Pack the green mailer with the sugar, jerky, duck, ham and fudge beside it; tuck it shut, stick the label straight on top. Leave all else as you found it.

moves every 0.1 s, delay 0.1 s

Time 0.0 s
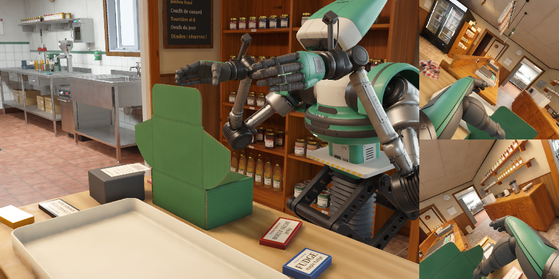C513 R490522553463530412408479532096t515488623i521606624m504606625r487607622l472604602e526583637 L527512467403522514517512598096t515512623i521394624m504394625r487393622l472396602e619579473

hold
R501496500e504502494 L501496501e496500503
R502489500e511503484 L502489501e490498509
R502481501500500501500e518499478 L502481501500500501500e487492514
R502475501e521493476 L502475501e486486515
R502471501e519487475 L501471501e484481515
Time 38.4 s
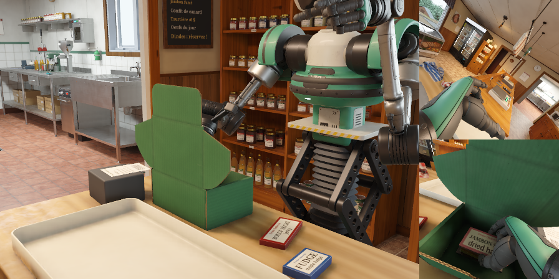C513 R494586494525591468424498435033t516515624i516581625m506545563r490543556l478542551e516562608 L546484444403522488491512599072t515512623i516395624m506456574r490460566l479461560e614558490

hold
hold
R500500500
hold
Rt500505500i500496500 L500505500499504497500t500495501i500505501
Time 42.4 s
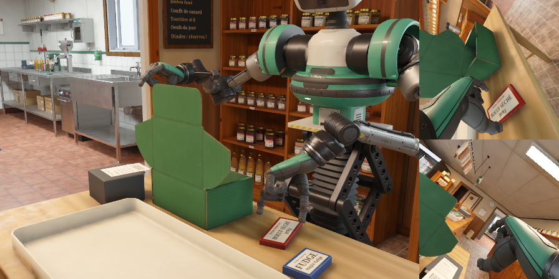C513 R458531542449565443457424451044t515506624i515587626m506543574r490541566l479539559e511543661 L538588458481591463589500454054t515500624i515406625m506456574r490460566l478461560e645559489

L501502496t500495500i500505500
L501503495500499500500i500504500
L501504495t501500500i500501500
L501505497t500493500i500507500r500500499
L501505499t500499500i501500500
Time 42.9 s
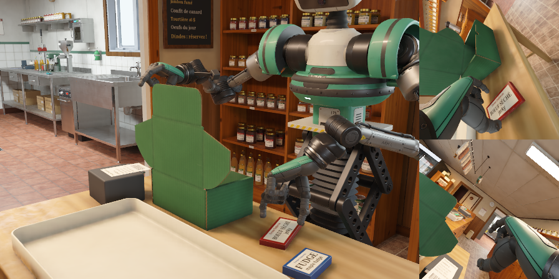C513 R458531542449565443457424451044t515506624i515587626m506543574r490541566l479539559e511543661 L539589456481591462589500454046t515496624i515412625m506456574r490460566l478461560e645560489

L500505501i500499500
L500506501
L500506500
L500506500
L500506500
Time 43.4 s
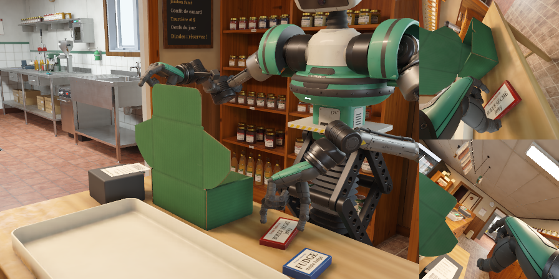C513 R458531542449565443457424451044t515506624i515587626m506543574r490541566l479539559e511543661 L539592456481591462589500454045t515494624i515412625m506456574r490460566l478461560e645560490

L501506500
R500500500 L501505500
L500505500
L500506500
L500506500
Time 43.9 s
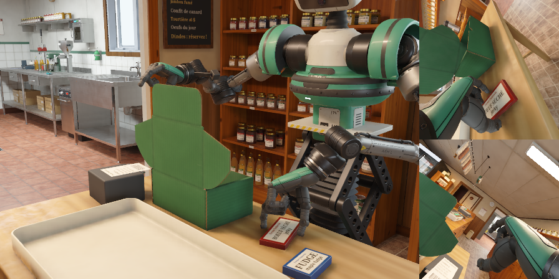C513 R458531542449565443457424451044t515506624i515587626m506543574r490541566l479539559e511543661 L539596456481591462589500454045t515494624i515412625m506456574r490460566l478461560e645561491

L500505500
L500500500
L500499500
hold
Li501500500
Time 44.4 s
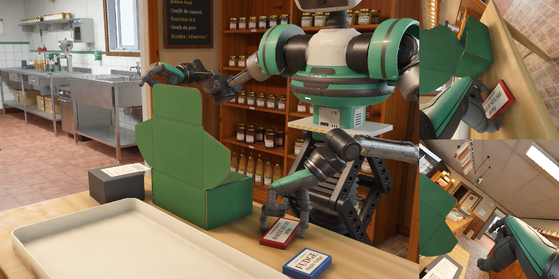C513 R457532542449565443457424451044t515506624i515587626m506543574r490541566l479539559e511543661 L539596456481591462589500454045t515494624i515412625m506456574r490460566l478461560e645561491

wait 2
Lt500497500i500504500
Lt500491500i500510500
Lt500489500i500513500
Lt500489500i500506500
Lt500502500i500501500
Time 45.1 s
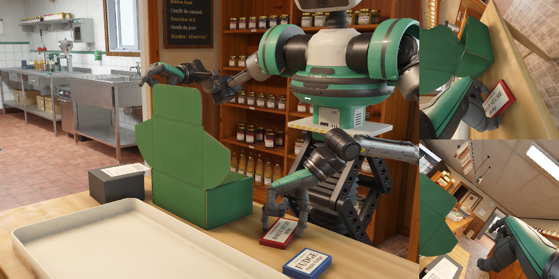C513 R457531542449565443457424451044t515506624i515587626m506543574r490541566l479539559e511543661 L539596456481591462589500454034t515487625i515420625m506456574r490460566l478461560e645561491

Lt500498500i500504500l501500499
Lt501494499i501510499m500500497r500500497l501500497
Li501509499
Lt500491499i501510499m500500497r500500497
L500500500t500490499m500500497r500500497l501500497
Lm500500497
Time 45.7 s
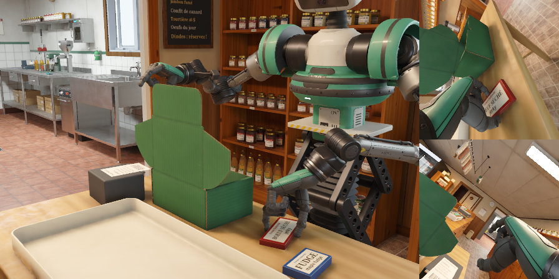C513 R457531542449565443457424451044t515506624i515587626m506543574r490541566l479539559e511543661 L539596456481591462589500454033t515487624i515422625m506456570r490460562l479461556e645561491

Lm500500497r500500497
Lm500500497r500500497l500500498
hold
Lm500500497r500499498l500499498
L500501500
Lm500500497r500499499
Lm500499498r499499499l500499499
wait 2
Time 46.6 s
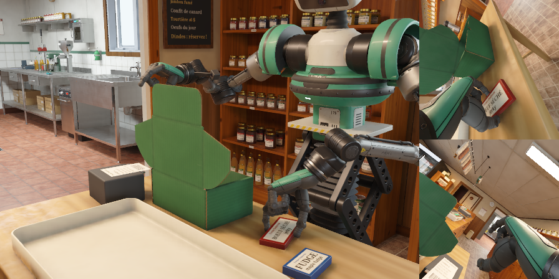C513 R458531542449565443457424451044t515506624i515587626m506543574r490541566l479539559e511543661 L539596456481591462589500454033t515487624i515422625m506455563r490459557l479459552e645561491

L498485501502498500500t500491499r500499499l500499499
L493468504505494499500
L483452510510487499500
L473447518515480499500
L465448525519474500500
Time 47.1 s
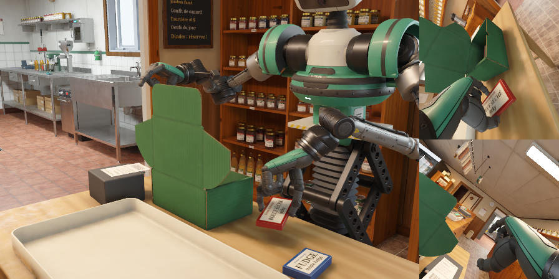C513 R458531542449565443457424451044t515506624i515587626m506543574r490541566l479539559e511543661 L533580460487595473595505470033t515487624i515422625m506455563r490458556l478458551e637560488

L461453530520471502500
L458460534519469505500
L456466536518468507500
L457476536517468509500
L459486536517468511500e467508527
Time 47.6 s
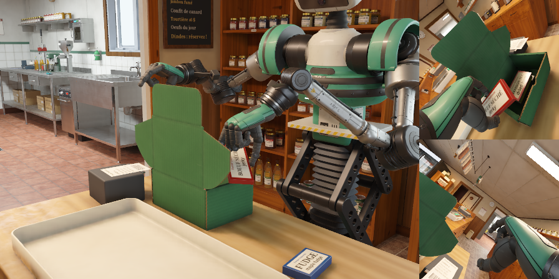C513 R457531542449565443457424451044t515506624i515587626m506543574r490541566l479539559e511543661 L513562476487599498597514521033t515487624i515422625m506455563r490458556l478458551e616561492

L463502533516468514500e484509521
L468515528514470515500e498508513
L477524520510478513500e505508509
L486524513506485510500e507506506
L494517506503492505500e506504503
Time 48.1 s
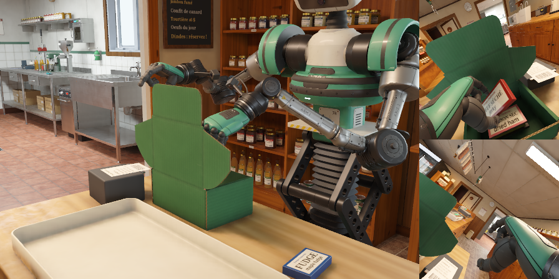C513 R457531542449565443457424451044t515506624i515587626m506543574r490541566l479539559e511543661 L496566491463592509571522567033t515487624i515422625m506455563r490458556l478458551e608564502

hold
L500501500
hold
L500501500501501499500
L500504498505503495500
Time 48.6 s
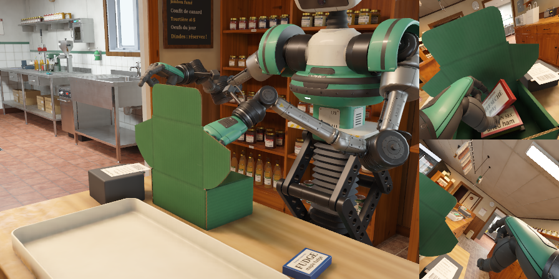C513 R457531542449565443457424451044t515506624i515587626m506543574r490541566l479539559e511543661 L495569492461591509568522570033t515487624i515422625m506455563r490458556l478458551e609565502

L500509497509505490500
L499513497509505489500e490489489
L500516498507504491500e494491490
L500517498504502495500
L500517500502501498500
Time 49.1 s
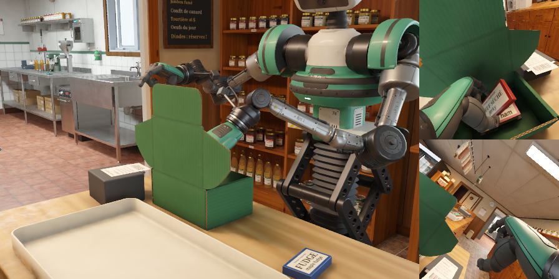C513 R457532542449565443457424451044t515506624i515587626m506543574r490541566l479539559e511543661 L495576491475594524574503567033t515487624i515422625m506455563r490458556l478458551e606562499

L501518501501501499500
L500517500
L500517499501500499500
L500516500501500499500
L500510500
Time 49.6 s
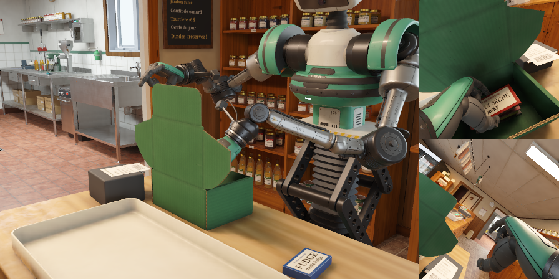C513 R457531542449565443457424451044t515506624i515587626m506543574r490541566l479539559e511543661 L495586491477594525575500566033t515487624i515422625m506455563r490458556l478458551e607563500

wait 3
Lt501493500i501507500r500499500
Lt500498500i500502500
Lt500501500i500499500r500501500
Lt500501500i500499500r500501500
Lt500502500i500498500
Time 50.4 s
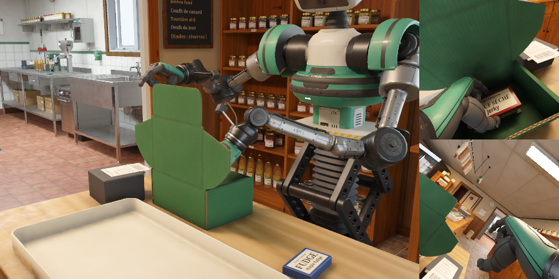C513 R458531542449565443457424451044t515506624i515587626m506543574r490541566l479539559e511543661 L495586491477594525575500566036t515489624i515420626m506455563r490458556l478458551e607563501

Lt500502500i500498500
Lt500506500i500493500m500500502r500500501l500501501
Lt500510500i500489500m500501506r500502503
Lt500510500i500488500r500501506l501502505
Lt500506500m500500506r500501504l500501504
Lm500500506r500500503l501502504
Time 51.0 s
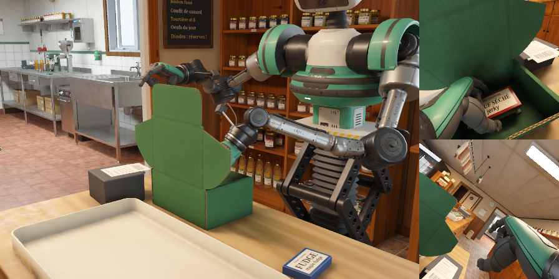C513 R457531542449565443457424451044t515506624i515587626m506543574r490541566l479539559e511543661 L495587491477594525575500566052t515499624i515408626m506456568r490460560l479460554e607563501

Lr500500502l501502503
L501497500500501500500r500500502l501501503
L504484497499503499500m500500501r500500502
L509469492497505499500m500500501r500500502
L520462479493513497500r500500502l500500501
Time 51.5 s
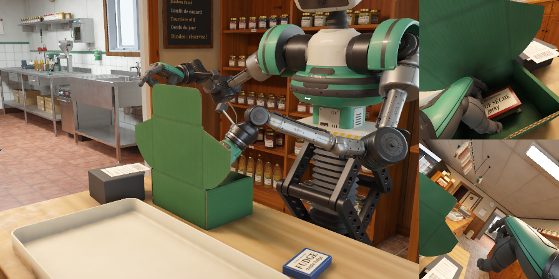C513 R457531542449565443457424451044t515506624i515587626m506543574r490541566l479539559e511543661 L496582491478594525577500564054t515500624i515406626m506456574r490460564l479461558e607562498

L532464466489522494500
L539473455486528493500
L542484450485531494500
L541495446484532495500l500499501
L540502445483532497500
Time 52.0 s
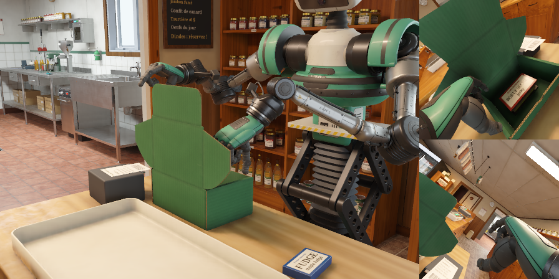C513 R458531542449565443457424451044t515506624i515587626m506543574r490541566l479539559e511543661 L514569470494600508597503526054t515500624i515406626m506456574r490460565l479462559e619552482

L539509444483532499500
L539514444483532500500
L538518445483531502500
L537522446483531504500
L535527448483530505500
